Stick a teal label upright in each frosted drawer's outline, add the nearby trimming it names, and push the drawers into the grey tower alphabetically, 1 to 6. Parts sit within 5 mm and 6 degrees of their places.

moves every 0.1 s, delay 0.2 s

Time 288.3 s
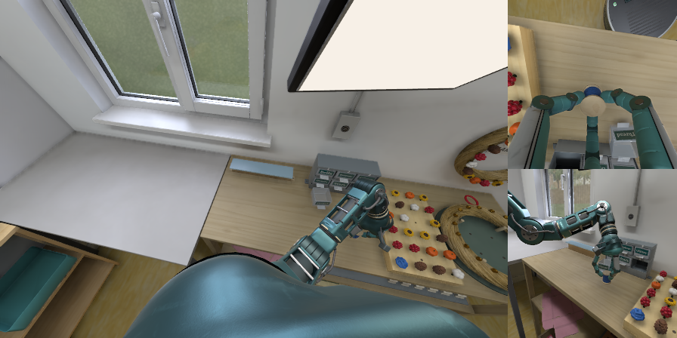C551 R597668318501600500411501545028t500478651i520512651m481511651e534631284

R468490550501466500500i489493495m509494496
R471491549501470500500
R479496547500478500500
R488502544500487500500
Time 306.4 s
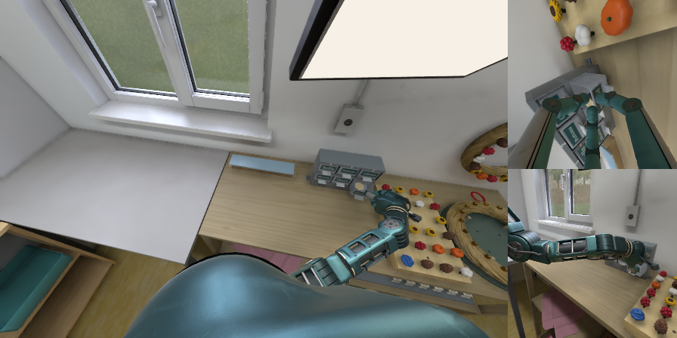C551 R621660345513562577415547476013t500486653i513507652m487507652e539635267

R495519502505506504500
R498510501
hold
R500500500500500500500
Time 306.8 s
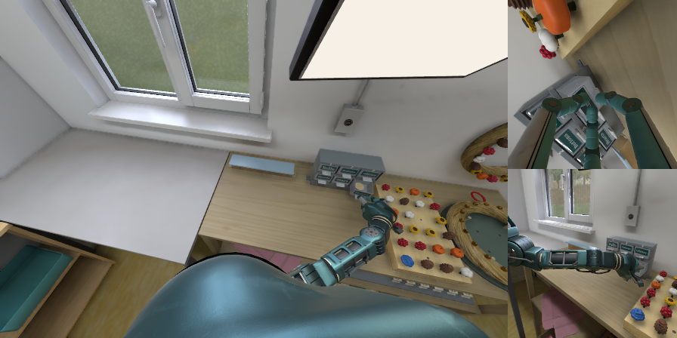C551 R618668345517556581410542490013t500486653i513507652m487507652e534638266

hold
R500499502
R501498506
R503498511
R504497515
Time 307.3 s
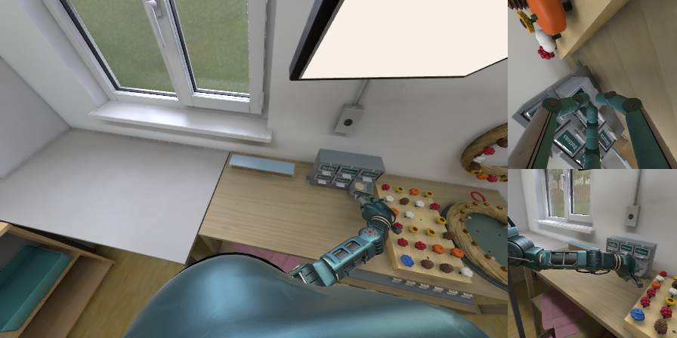C551 R618668346517555582410542490013t500486653i513507652m487507652e534637266

R503498516500499501500
R503498516
R503499515
R503499515
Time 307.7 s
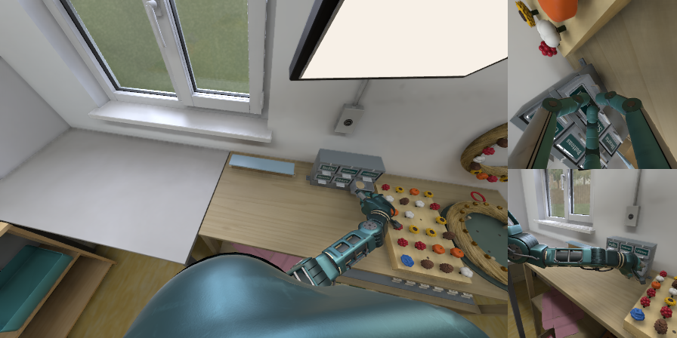C551 R620667352515556582409541489013t500486653i513507652m487507652e538634271

R502500513
R502500512
R502501510
R502500509
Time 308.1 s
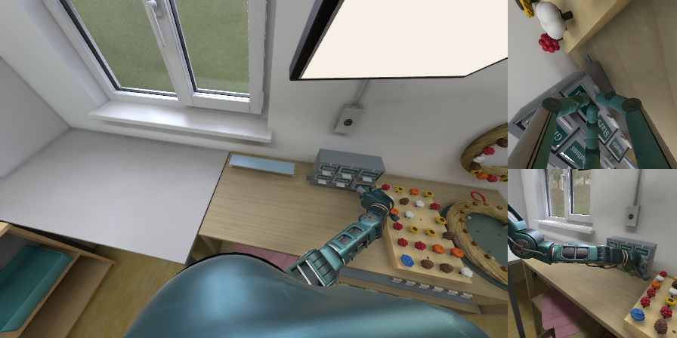C551 R621667358515556582409541489012t500486653i512507652m487507652e541631274

R501500507
R501500505i501501501
R501500504
Rt500498501i502501502
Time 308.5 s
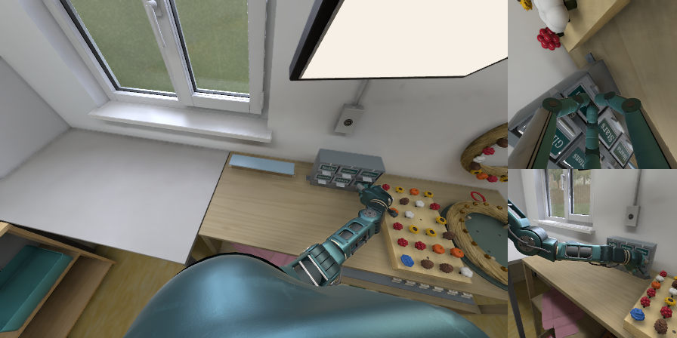C551 R621666361515556582409541489010t500487652i511506651m487507652e543629277

Rt500497501m500500501
R500501503t500496501i503502502
Rt500495502
Rt500495502i504502502
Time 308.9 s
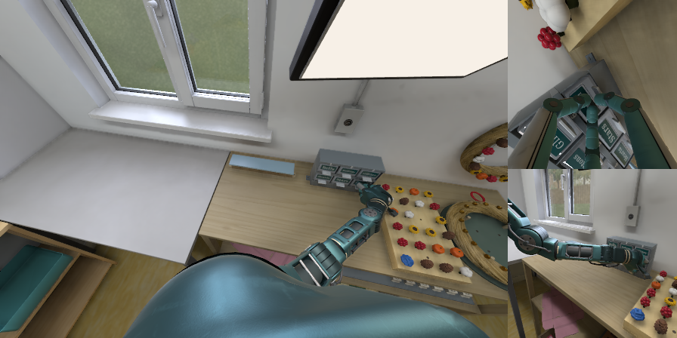C551 R622666362515556582410541489009t500488651i511506652m488507652e543629277

R500500500t500491502i508505502m495503501
R498497492500500499500t500483502i514508502m489506501
R496494483499499497500t500476501i521512501m484509501
R494489476494497491500t500480500i523513499m485509500
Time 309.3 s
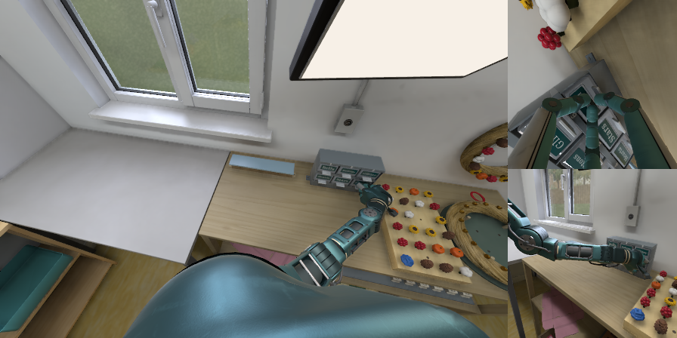C551 R621666361515556582410541489014t500484652i513507652m486508652e542630276

R493484476488495484500i514508499m487508500
R493485483482494478500t500496499i505503499
R494488491478493474500
R495490496476493473500t500501500i498499500
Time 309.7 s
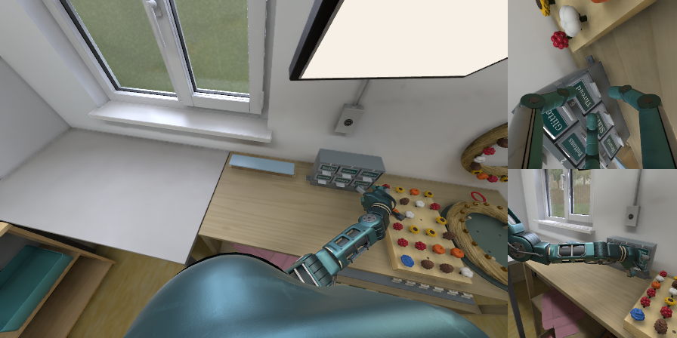C551 R619661352522562575419554479060t500461653i535520653m470518653e535636270

R495491498475494473500
R496492498476494472500
R496493498476494472500
R495493499476494473500
